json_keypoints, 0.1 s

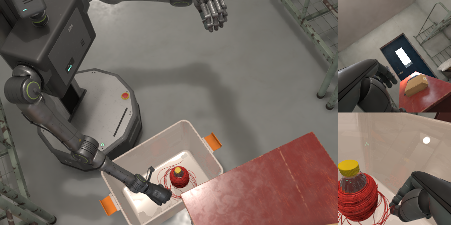R 589 -257 151, 2 38 -92, 95 -30 -10, 0, tips 13 52 147, 20 61 149, 8 53 75, -12 51 67, -26 50 60. L 703 137 1109, 43 -56 -70, -45 55 -71, 60, tips 18 -17 148, 25 -95 149, 5 -95 149, -15 -95 145, -33 -98 130. Camera 1009 -769 2321, -24 39 -89, 93 35 -9
{"right": {"points": [586.0, -303.1, 261.9, 579.5, -254.1, 152.1, 598.5, -260.2, 150.0], "thumb": [13.2, 52.0, 147.4], "index": [20.4, 60.7, 149.4], "middle": [7.8, 53.2, 75.0], "ring": [-11.8, 51.3, 66.5], "little": [-26.0, 49.8, 60.2]}, "left": {"points": [650.6, 204.6, 1193.6, 684.7, 159.1, 1080.5, 720.6, 115.3, 1137.4], "thumb": [18.0, -16.6, 148.2], "index": [24.9, -94.7, 149.2], "middle": [4.9, -94.8, 149.1], "ring": [-14.8, -95.3, 144.9], "little": [-33.0, -97.8, 130.4]}}

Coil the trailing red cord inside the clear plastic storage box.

{"right": {"points": [588.1, -303.1, 262.1, 581.5, -254.5, 152.1, 600.7, -260.7, 150.1], "thumb": [22.2, 85.0, 131.7], "index": [26.6, 26.6, 131.3], "middle": [7.8, 52.4, 75.5], "ring": [-12.1, 51.1, 66.6], "little": [-25.2, 48.9, 60.7]}, "left": {"points": [650.4, 204.7, 1193.7, 684.6, 159.1, 1080.8, 720.3, 115.5, 1137.5], "thumb": [17.9, -17.6, 148.2], "index": [24.8, -94.9, 149.2], "middle": [5.0, -94.0, 149.1], "ring": [-14.8, -94.7, 144.9], "little": [-32.9, -97.9, 130.4]}}
